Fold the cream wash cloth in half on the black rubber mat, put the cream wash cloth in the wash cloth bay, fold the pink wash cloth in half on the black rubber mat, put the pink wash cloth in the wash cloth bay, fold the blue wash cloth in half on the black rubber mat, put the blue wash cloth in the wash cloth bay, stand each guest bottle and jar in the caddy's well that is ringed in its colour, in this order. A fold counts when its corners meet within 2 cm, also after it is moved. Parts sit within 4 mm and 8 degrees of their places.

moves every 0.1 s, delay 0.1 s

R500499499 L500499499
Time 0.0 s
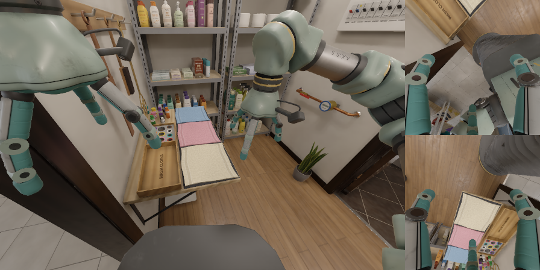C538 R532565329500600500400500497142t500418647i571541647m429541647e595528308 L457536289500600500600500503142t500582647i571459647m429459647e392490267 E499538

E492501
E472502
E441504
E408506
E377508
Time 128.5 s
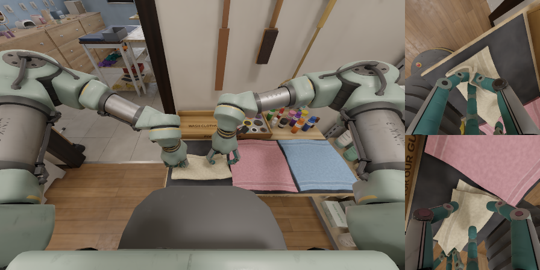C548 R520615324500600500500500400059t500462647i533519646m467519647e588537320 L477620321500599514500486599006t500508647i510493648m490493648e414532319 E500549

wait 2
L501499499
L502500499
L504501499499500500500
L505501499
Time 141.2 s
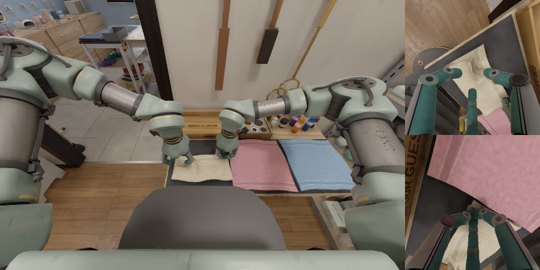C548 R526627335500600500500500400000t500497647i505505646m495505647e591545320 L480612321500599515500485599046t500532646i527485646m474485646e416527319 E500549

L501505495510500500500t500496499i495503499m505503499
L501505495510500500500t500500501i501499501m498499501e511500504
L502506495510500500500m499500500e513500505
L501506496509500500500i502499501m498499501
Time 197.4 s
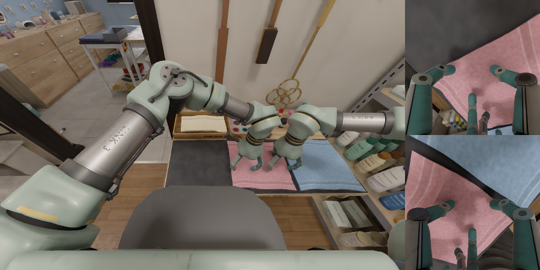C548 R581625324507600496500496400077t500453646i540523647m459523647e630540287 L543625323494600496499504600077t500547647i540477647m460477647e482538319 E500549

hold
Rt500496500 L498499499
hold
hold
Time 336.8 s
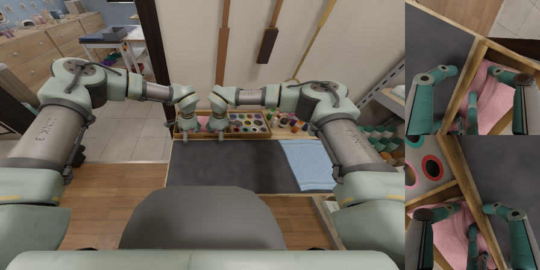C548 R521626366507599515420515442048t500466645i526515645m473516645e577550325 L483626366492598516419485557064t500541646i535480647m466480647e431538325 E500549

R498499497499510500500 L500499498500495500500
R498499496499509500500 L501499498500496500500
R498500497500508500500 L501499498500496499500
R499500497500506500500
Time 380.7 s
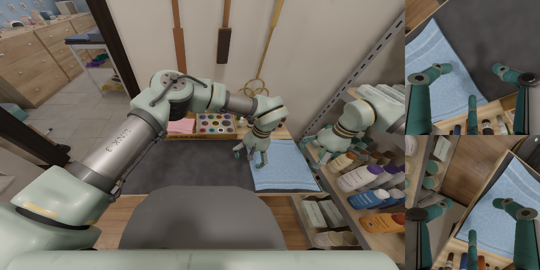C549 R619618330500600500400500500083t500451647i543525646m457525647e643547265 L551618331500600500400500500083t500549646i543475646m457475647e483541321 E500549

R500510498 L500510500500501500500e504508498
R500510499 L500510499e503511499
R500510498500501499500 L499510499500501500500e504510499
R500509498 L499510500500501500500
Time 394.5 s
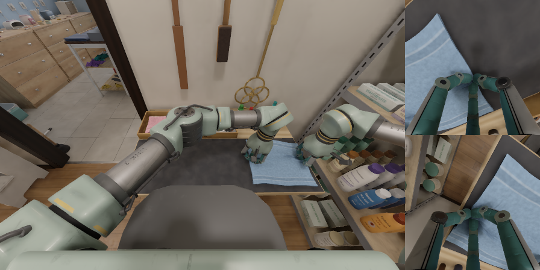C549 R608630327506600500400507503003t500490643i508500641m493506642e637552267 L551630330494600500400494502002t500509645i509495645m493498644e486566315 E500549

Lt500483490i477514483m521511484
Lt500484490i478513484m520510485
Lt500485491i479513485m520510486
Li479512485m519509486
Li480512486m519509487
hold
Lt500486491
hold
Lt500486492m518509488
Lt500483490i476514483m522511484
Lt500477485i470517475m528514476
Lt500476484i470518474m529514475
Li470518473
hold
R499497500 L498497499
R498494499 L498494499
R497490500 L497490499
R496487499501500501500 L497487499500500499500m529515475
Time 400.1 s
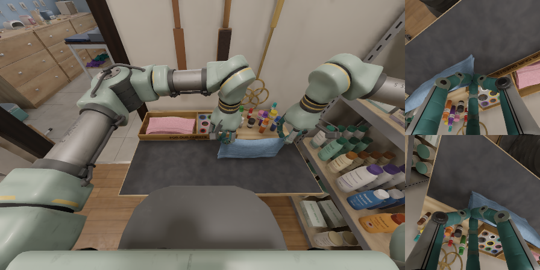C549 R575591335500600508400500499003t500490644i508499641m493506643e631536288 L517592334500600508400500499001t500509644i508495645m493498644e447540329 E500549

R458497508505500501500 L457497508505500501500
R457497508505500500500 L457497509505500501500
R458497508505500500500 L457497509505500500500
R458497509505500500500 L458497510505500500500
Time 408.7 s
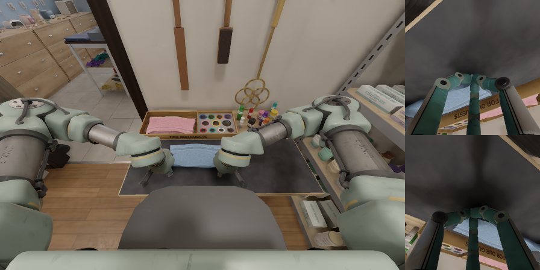C548 R520628322500595531400500499002t500490644i508499641m493506643e587560322 L462628322499595531400500500000t500508644i507494644m493501643e396556314 E500549

R501501495495500500500e503499499 L500501495495500500500
Re503499499 L500501496496500500500
hold
R500499498499500500500
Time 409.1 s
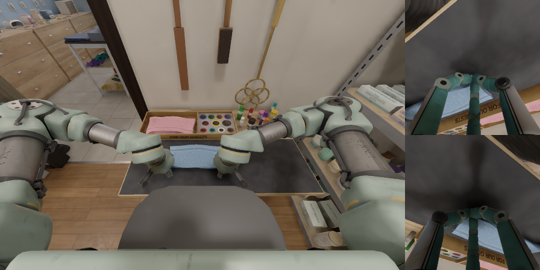C548 R521628321500596527400500499002t500490644i508499641m493506643e587559321 L462628320499596527400500500000t500508644i507494644m493501643e395556313 E500549

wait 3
Rt500521486i476492482m525483479 Li471519474m528512476
Rt500519489i478493486m522485483 Lt500483489i477515482m522509484
Rt500517489i480494487m521486484 Lt500498498i493506496m506500497
Rt500512493i485497492m515489490 Lt500508502i506498502m493493503
Rt500502499i497504501m502496499 Lt500509502i508497502m491491503
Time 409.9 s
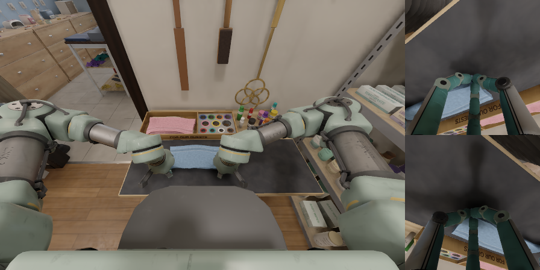C548 R521629321500596526400500499003t500489644i509499641m493506643e587560321 L462629320499596526400500500003t500510645i508494645m491501643e395557313 E500549

Rt500494502i505509505m493502503 Lt500510503i509497502m490490504
Rt500493502i506510505m492502503 Lt500504501i505498501m495492502
Rt500493503i507510505m491502503 Li501500500m500497501
Rt500494501i507506502m493503502 Lt500502500i502499500m499498500
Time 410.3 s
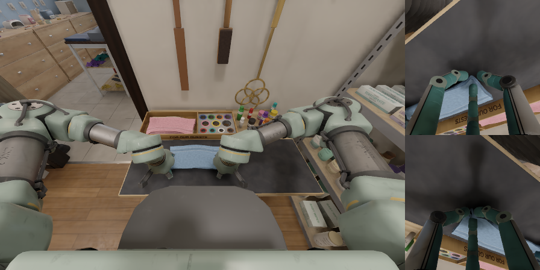C548 R521629321500596526400500499016t500483646i514508647m487508646e587560322 L462629320499596526400500500021t500518647i516491647m484491647e395557313 E500549

Rt500497500i504502500m496502500 Lt500502500
Rm498501500
hold
Rt500497500i503501500m497502500 Lt500503500i503498500m497498500
hold
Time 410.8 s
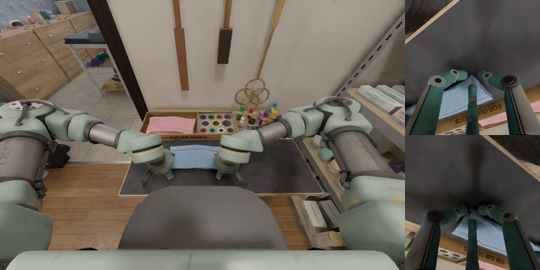C548 R521629321500596526400500499025t500480646i518510647m483510647e587560322 L462629320499596526400500500025t500520647i518490647m482490647e395557313 E500549

R500499498t500496500i503502500m496502500 L500498498t500504500i503498500m497498500
Rt500497500i503502500m497502500 L500498497t500503500i503498500m497498500
R500498497t500496500i503502500m497502500 L500497497t500504500i503498500m497498500
R500496497i503502500m497502500 L500496497i503498500m497498500
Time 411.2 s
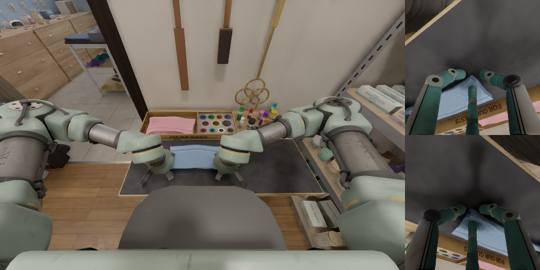C548 R521629320500596526400500499033t500475646i521512647m479512647e587560322 L462629320499596526400500500033t500525647i521488647m479488647e395557313 E500549

R500493496t500497500 L500494497t500503500
R501493497 L500493497
R501493498499500500500i501501500m499501500 L501493497499500500500i501499500m499499500
R501494499 L501494498
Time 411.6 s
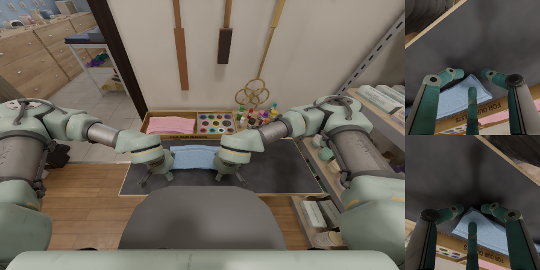C548 R521627320500596526400500499038t500472646i523514647m477514647e587559322 L462627319500597526400500500038t500527647i523486647m477486647e395556313 E500549

R500494499498500500500t500499500i501501500m499501500 L501494498498500500500t500501500i501499500m498499500
R500494499498499500500 L500494498498501500500
R500493498498499500500t500498500i502501500m498501500 L500493498498501500500t500502500i502499500
R500492498498499500500t500499500 L500493499498501500500
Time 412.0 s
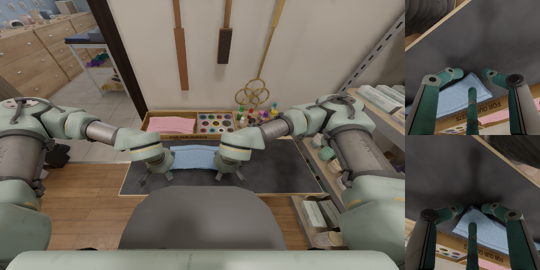C548 R521626319500597524400500498041t500471646i524515647m476515647e588558322 L462626319500597524400500500041t500529647i524485647m475486647e395555313 E500549

R500492498498499500500t500498500 L500492499498502501500m499499500
R501493499498498500500t500499500 L500492499498502501500t500501500
R501493499498497499500t500499500i501500500m499500500 L500492499498503501500t500501500i501500500m498499500
R500493499498495499500t500499500 L501492499498504501500
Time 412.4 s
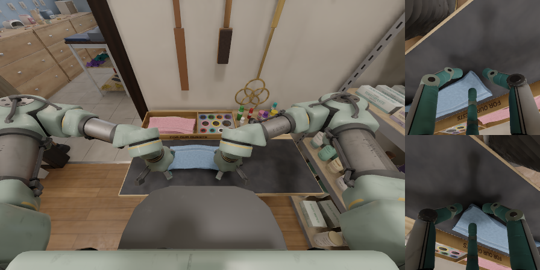C548 R521624319500598522400500496044t500470646i526515647m474515647e588557321 L462623319499598522400499502044t500530647i526485647m474485647e394553313 E500549

R499492498498494498500t500498500i502501500m498501500 L501492499498506501500t500502500i502499500
R498492498498491498500 L502492499498509502500
R498491499499488498500i502501500m498501500 L502492499498512503500t500502500i502499500m499499500
R498491499499484497500t500499500 L503492499499516503500
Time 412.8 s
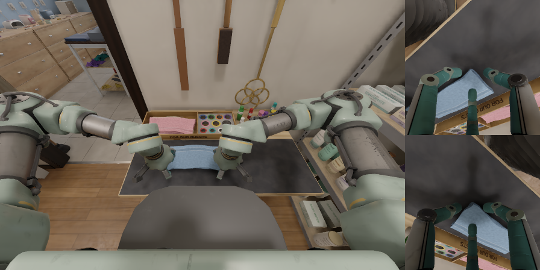C548 R520622319500598520401502488048t500468646i528516647m472516647e588554322 L463621319499598520401497511047t500532647i527484647m473484647e395551313 E500549

R497492499499481496500t500499500m499501500 L504492499499518504500t500501500i501499500m498499500e503485503
R497492499499479496500t500499500 L504492499499521504500t500501500
R496493499499478496500t500499500i501501500m499501500 L505493499499523504500t500501500i501499500
R496493499499477496500t500499500 L505493499499524505500
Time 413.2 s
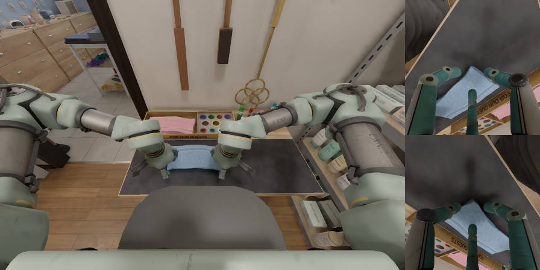C548 R519619319500598519406506467050t500467647i528516647m471517647e587550322 L464619319499598519405494531050t500533647i528483647m471483647e396546314 E500549

R495494500499476495500 L505494499499524504500
R496496499499477495500e493487502 L505496499499523505500
R496497500500477496500t500499500i501500500m499500500e492487501 L505497499499522504500t500501500i501500500m499500500
R496498499500478496500 L505498499499521504500
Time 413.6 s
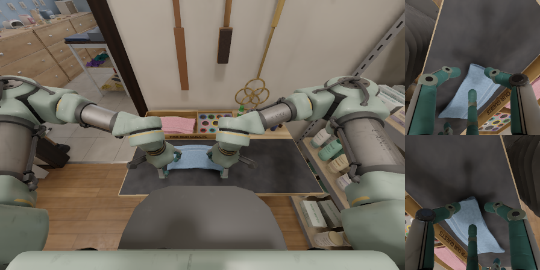C548 R518618319500598518418510444051t500466647i529517647m471517647e585546323 L465618319499598518417490555051t500534647i529483647m471483647e398542315 E500549

R496499499500479497500 L505499499500521504500
R496499499500479496500 L505499500500521504500
R495499499500480497500 L505499500500521504500e509490504
R495499499500480496500 L505499500499520503500
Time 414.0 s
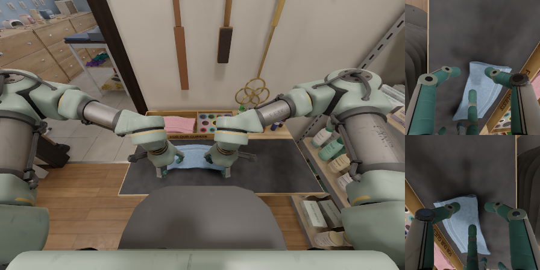C548 R516617319500598518433513427053t500466647i530517647m470517647e583542323 L467617319499598517432487572052t500534647i530483647m470483647e401540316 E500549

R495499499499480497500 L505499499500520503500m500499500
R495500499499480497500 L505500499500520503500
R495500500500480497500 L506500499500520503500
R495500500500481497500 L506499499500519504500
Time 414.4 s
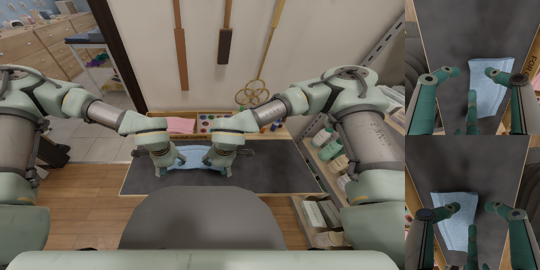C548 R515619319499599517451514414053t500466647i530517647m470517647e581541324 L468619319500598517450485585053t500534647i530483647m470482647e403538317 E500549

R495500499500481496500 L505500499499519504500
R495500499500482497500 L505500499499518503500
R495500499500482497500 L505500500499518503500
R496500500500484497500 L505500500500516503500
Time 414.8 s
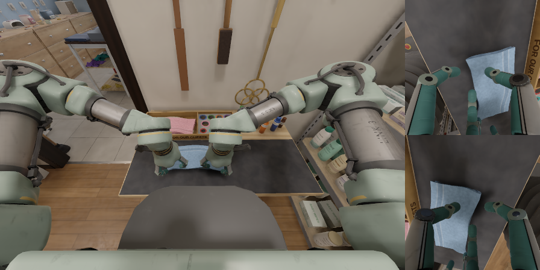C548 R513619319500599517470516406053t500466647i530517647m470517647e578539324 L470619319500599516468484594053t500534647i530483647m470482647e405537318 E500549

R496500499500484497500 L505500500500516503500
R496500499500485498500 L505500500500514502500
R496500499500486498500 L504500499500514502500
R497500500500488498500 L504500499500512502500e506494501
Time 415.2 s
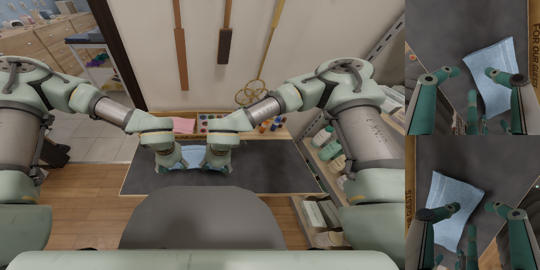C548 R512620319500599517487516402053t500466647i530517647m470517647e576538325 L471619319500599516485484597053t500534647i530483647m470482647e407535319 E500549

R497500500500489498500 L504500499500511502500
R497500499500490498500 L504500499500510502500
R498500499500492499500e495495500 L503500499500509501500
R498500499500494499500 L502500499500506501500
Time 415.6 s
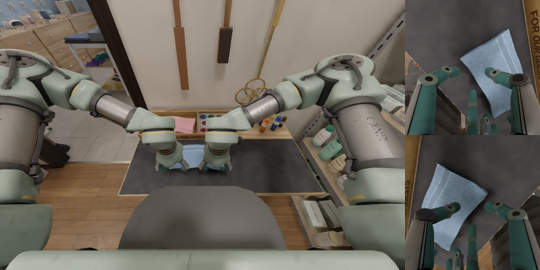C548 R511619319500599517498517401053t500466647i530517647m470517647e574536325 L472619319499599516497484599053t500534647i530483647m470482647e409532319 E500549

hold
hold
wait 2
R500500499t500499500i501501500m499501500 L501500499t500501500i501499500m499500500
R499502498499500500500t500498500i502501500m498501500 L502502498499500500500t500502500i502499500m498499500
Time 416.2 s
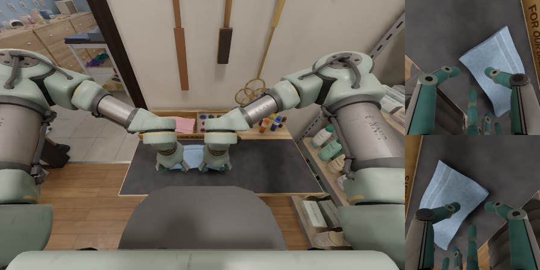C548 R510620319500599516501516401053t500465647i530517647m470517647e574536325 L472620319499599516499484599053t500534647i530483647m470482647e410533319 E500549

R499505498 L503504498
R498507498t500498500i502501500m498501500 L504507498t500502500i502499500m498499500
R498508498499500500500 L504508498499500500500
R497509498t500498500 L504509498t500502500m498499500
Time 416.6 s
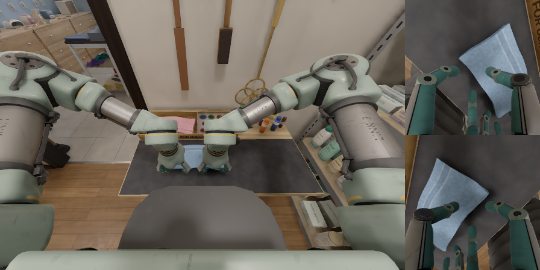C548 R510622319500599515501515401058t500463647i532518647m468518647e573537325 L474622319499599515499485599058t500537647i532482647m468481647e411535320 E500549

R498510498t500499500 L503510498
R498511498 L503511498
R499511499 L502511498
R499511499 L501511499
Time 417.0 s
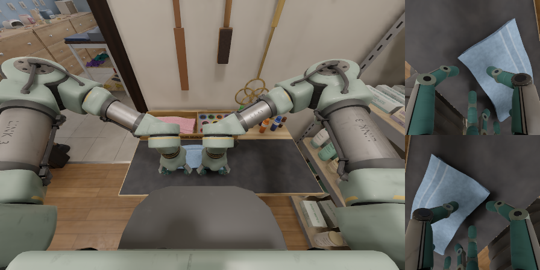C548 R509625319500599515501515401059t500462647i532518647m468519647e572540326 L474625319499599515499485599060t500538647i532481647m467481647e412538321 E500549

R500510499 L500510499
R500509499 L500509499
R500508499 L500507499
R500506499 L500506499
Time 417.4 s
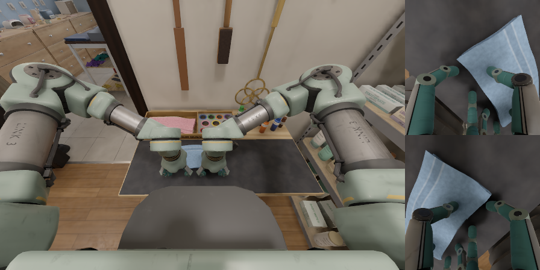C548 R509629319500599515501515401059t500462647i532518647m468519647e571543326 L474629319499599515499485599060t500538647i532481647m467481647e413540322 E500549

L500504499
Rt500501500i498499500m501499500 Lt500498499i498501499m501501499
R501501500t500504499i494497498m506497498 L500501500t500495499i494503498m506503499
R501501502t500509498i488494497m512494497 L500501502t500490498i488507497m511507497
